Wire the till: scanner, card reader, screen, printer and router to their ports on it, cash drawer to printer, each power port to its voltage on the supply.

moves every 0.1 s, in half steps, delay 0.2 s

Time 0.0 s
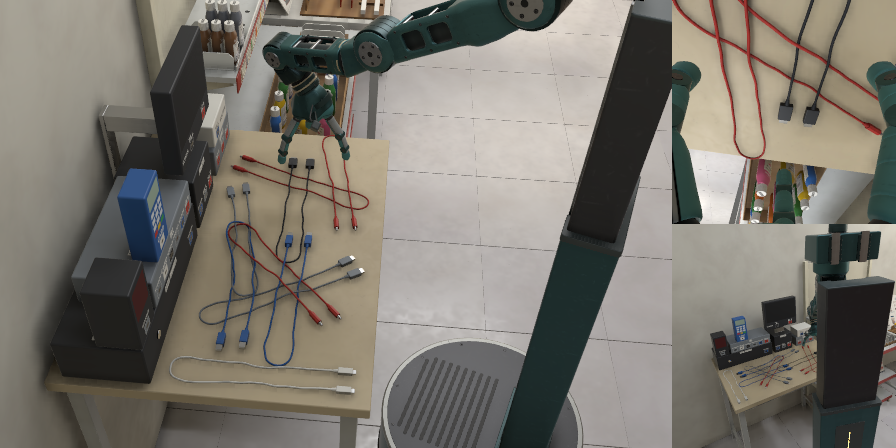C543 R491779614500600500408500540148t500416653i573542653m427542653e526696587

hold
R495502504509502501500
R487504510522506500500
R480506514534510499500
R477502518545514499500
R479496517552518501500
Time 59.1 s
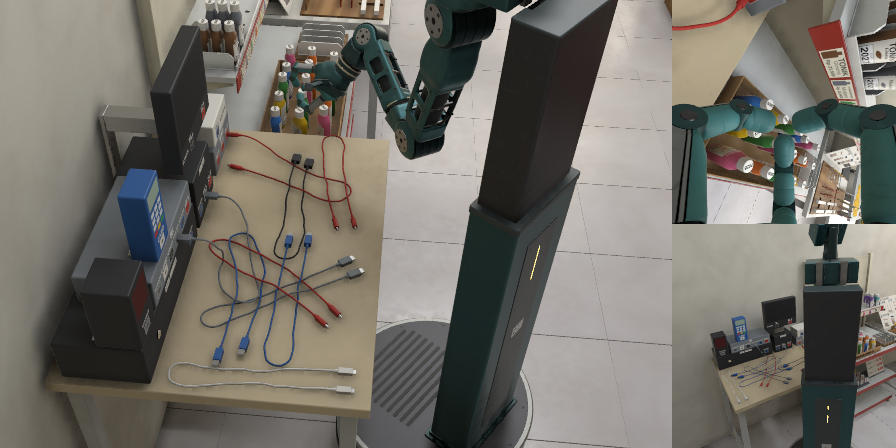C543 R483768658429553546507441580017t500483636i514508636m486508637e549755592

R549466521512520502500
R527480513507510501500
hold
hold
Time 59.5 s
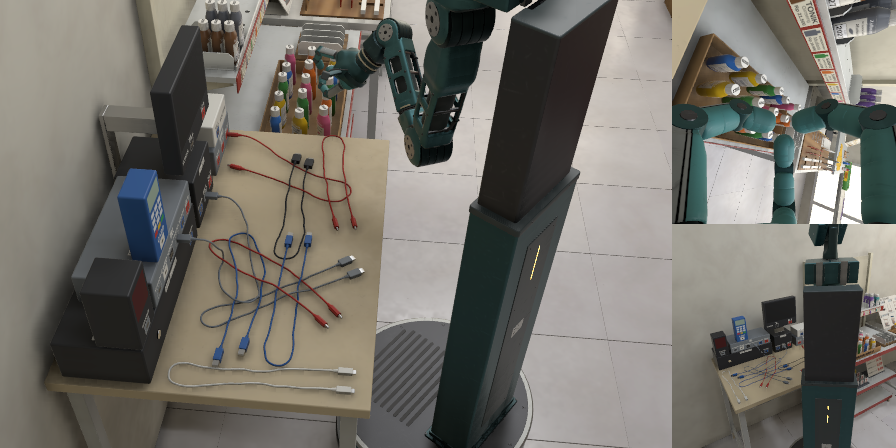C543 R496760663437547562521434572017t500483636i514508636m486508637e554756587

hold
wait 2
B500500505
B499500514
B498500525
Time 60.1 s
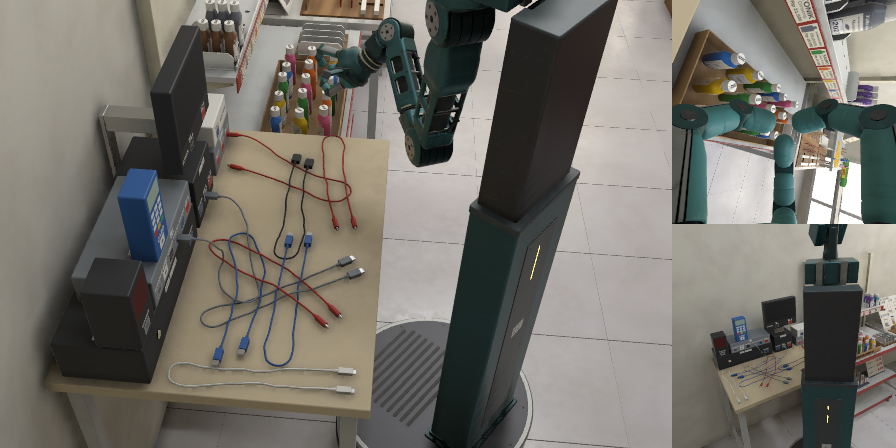C543 R496759663437546562521433572017t500483636i514508636m486508637e554756587

R499500498 B497500534
B497500543
R499500498 B496500552
B495500560
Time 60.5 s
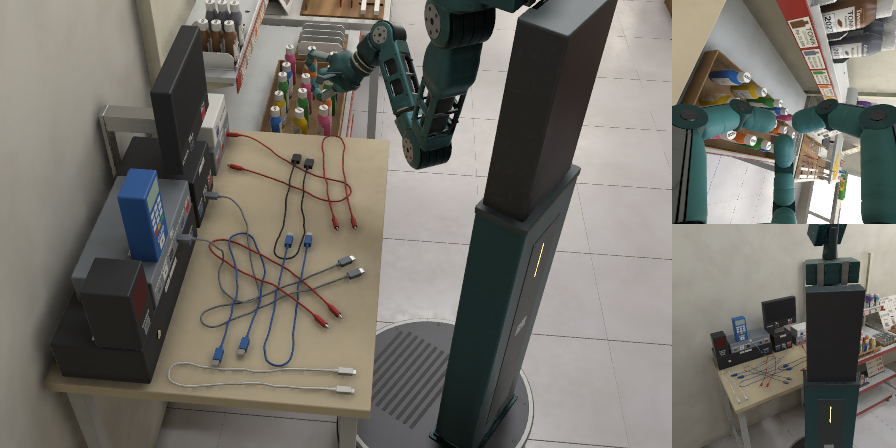C543 R489759656432546557516434573017t500483636i514508636m486508637e553756585

B495500567
R499500498 B495500572
B495500577
B494499581
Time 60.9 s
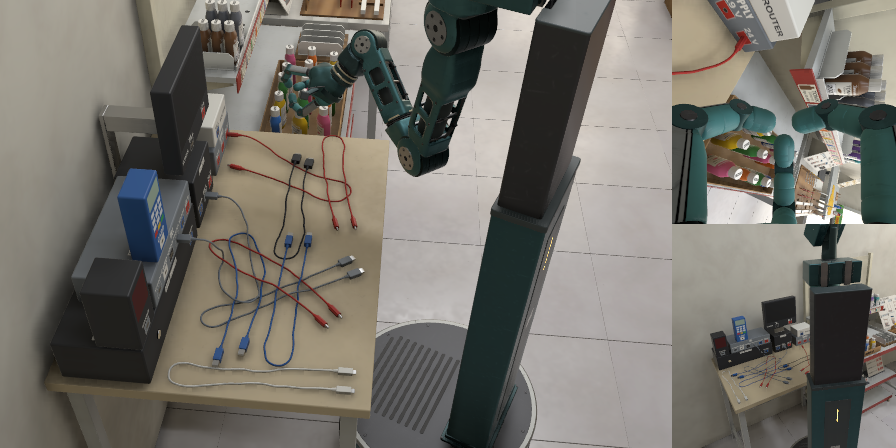C543 R475759638423546544503433575017t500483636i514508636m486508637e550756580

B494499584
B494499585
B494499584
B494499583
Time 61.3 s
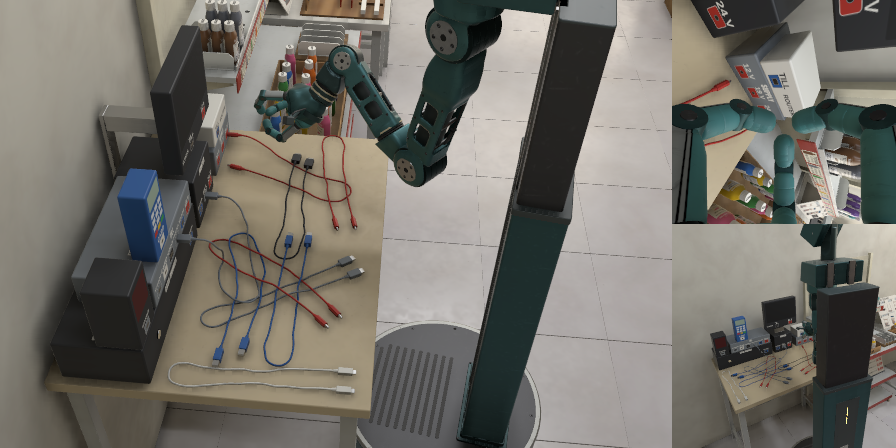C543 R461759611415546525485434573017t500483636i514508636m486508637e548756573

B495499580
B495499576
B495499572
B496499566
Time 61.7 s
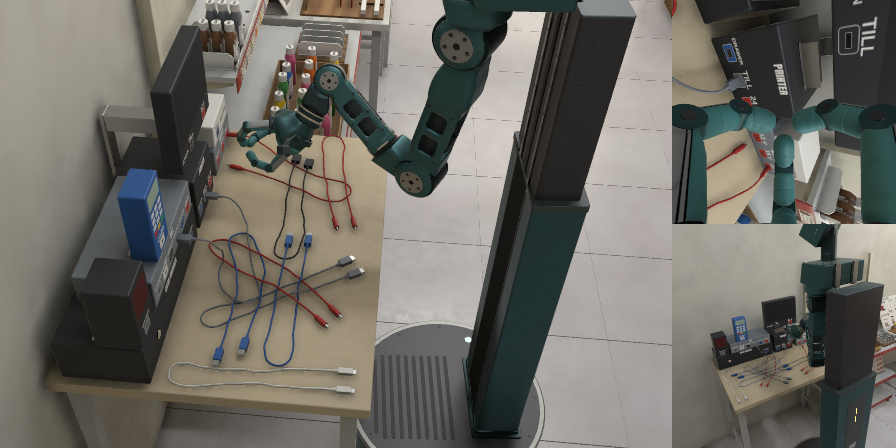C543 R455759582411546504468433568017t500483636i514508636m486508637e548757565

B497499558
B497499550
B497499541
R501500502 B498499531
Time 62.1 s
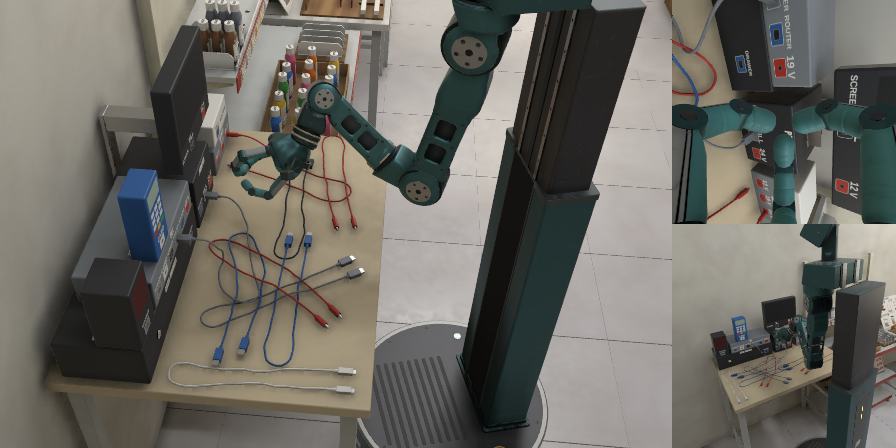C543 R454759558412546488457433561017t500483636i514508636m486508637e549757558

B499499522
R499500503 B500499512
R499500503
hold
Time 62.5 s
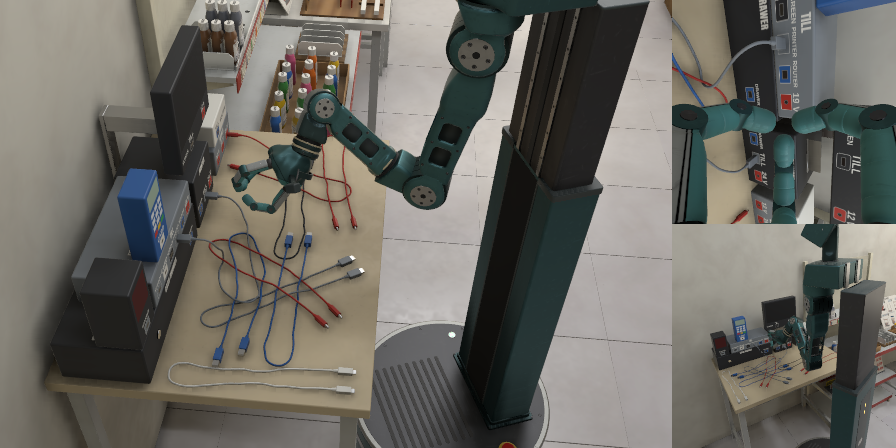C543 R456759548413546481452433557017t500483636i514508636m486508637e550757555

hold
hold
R496512523498508494500 B500500500
R492524551495516487500
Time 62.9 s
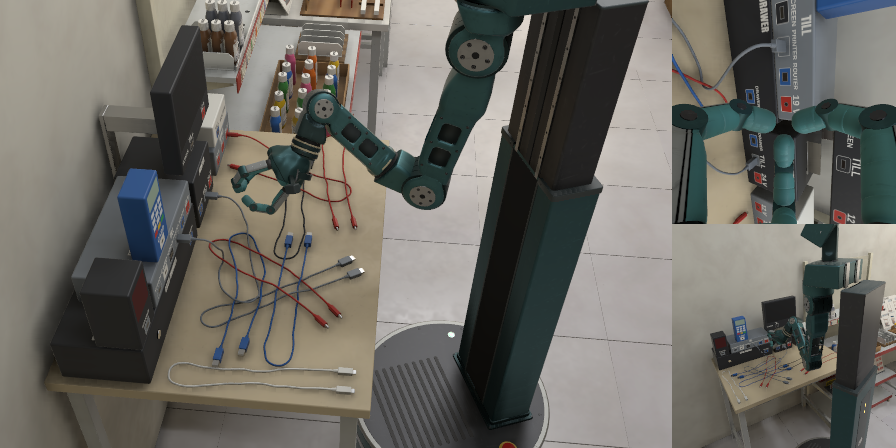C543 R455759548414546480452433557017t500483636i514508636m486508637e550756555

R486538579493524481500
R484546595491530478500
R486552609488536475500
R489554618486540471500
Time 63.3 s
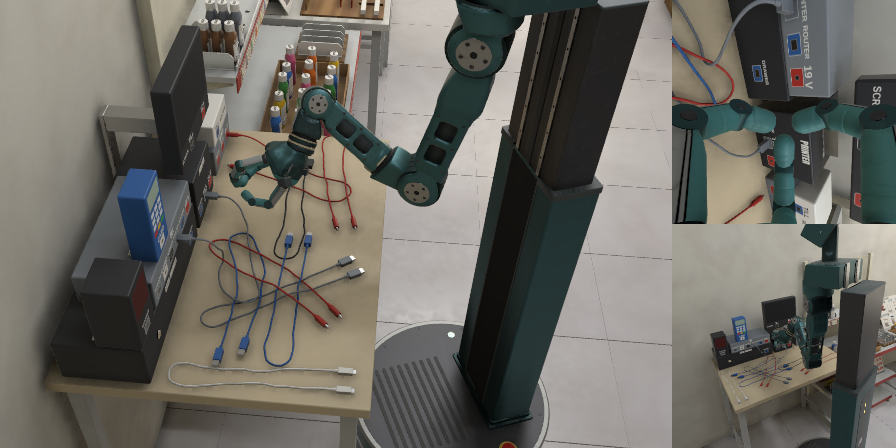C543 R454765560416554489453441565017t500483636i514508636m486508637e548756557

R492556626485540469500
R494556630485540469500
R499554626485540469500
R503550621487538468500
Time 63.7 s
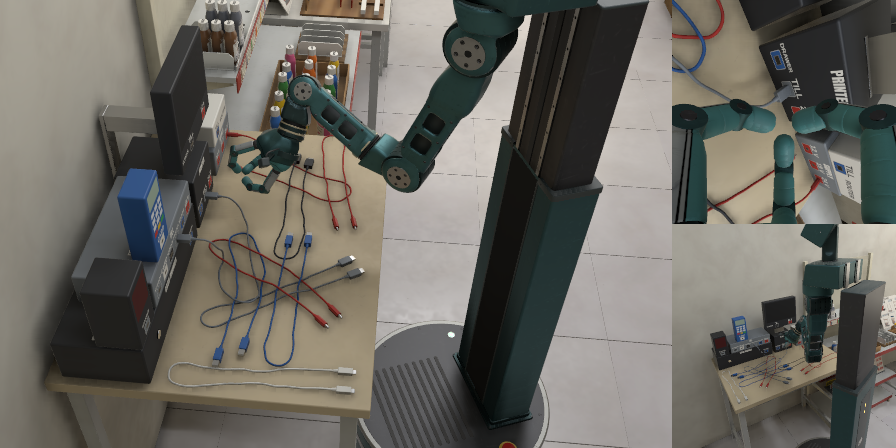C543 R452777585428569504463457582017t500483636i514508636m486508637e541753565

R509544608488534470500
R510538595489532472500
R510534574493526477500
R509528555497520482500
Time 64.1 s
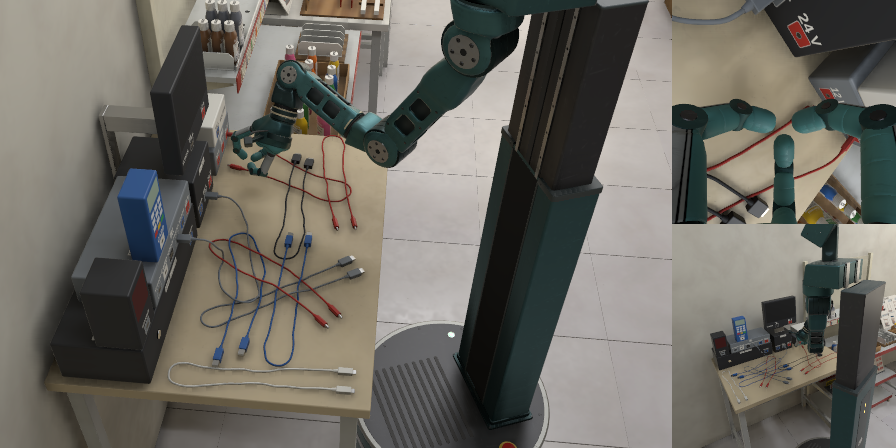C543 R454788609446584512478472594017t500483636i514508636m486508637e532747577

R507518527498512490500
hold
hold
R500498500
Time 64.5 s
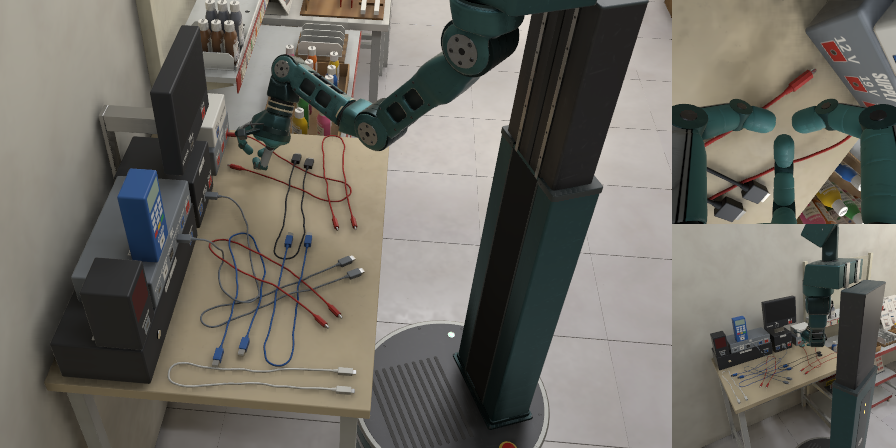C543 R456793619458589515487478597017t500483636i514508636m486508637e528742584

R496502501
R475514503
R455528505
R455538507
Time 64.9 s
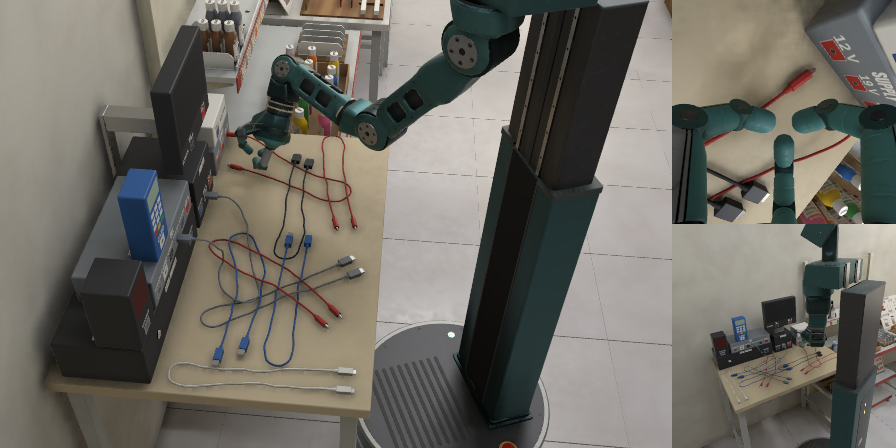C543 R455793619457589515488477597017t500483636i514508636m486508637e527742584

R472540505
R487536501
R497528499
R502522499
